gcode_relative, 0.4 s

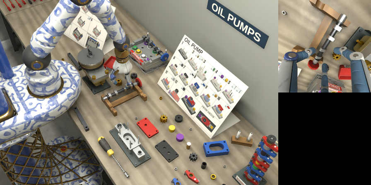R 411 -80 89, 0 0 -100, -1 100 0, 56, tips 0 -36 147, 31 18 147, -31 18 147. Base. Camera -128 -1040 1236, 37 56 -74, 84 -55 1

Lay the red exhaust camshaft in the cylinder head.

G91 G1 X2.1 Y1.7 Z-34.0 A0.0 B0.0 C0.0 S57.1
